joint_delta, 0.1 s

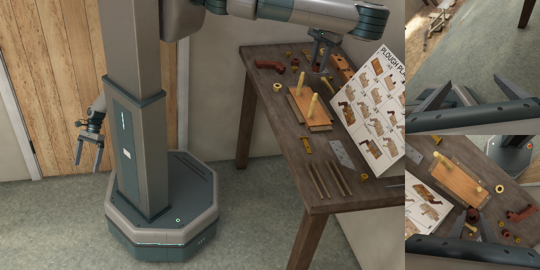R joints 90 67 -109 117 -99 73 -124, 498 -393 939, 1 0 -100, 9 100 0, 36. L joints -5 -6 127 36 127 42 101, -256 251 392, -56 -31 -77, -17 95 -26, 128. Torso joints 795. Base. Camera -848 -1064 1845, 53 51 -67, 71 -70 3

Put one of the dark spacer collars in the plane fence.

R534542518586520552536464 L501499500501500500500500 B500500500
